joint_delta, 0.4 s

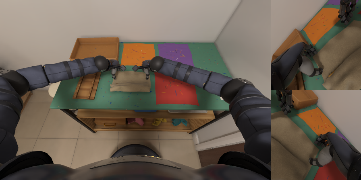R joints 59 27 -80 86 31 -59 58, 610 -65 815, 2 0 -100, 98 20 2, 54, tips 15 12 124, 21 81 125, 4 81 125, -13 82 122, -28 83 109. L joints 67 35 -92 89 37 -50 61, 612 124 815, 2 -1 -100, -98 21 -2, 54, tips 15 -12 124, 21 -81 126, 4 -82 125, -12 -82 122, -28 -84 109. Torso joints 707. Base. Head 0 58. Camera 119 0 1404, 53 0 -85, 0 -100 0

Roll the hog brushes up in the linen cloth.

R495501499497497506500501t500500500i500500500m500500500r500500500l500500500 L496491500484500506497501t500500501i500500500m500500500r500499500l500500500 B500500500 E501500
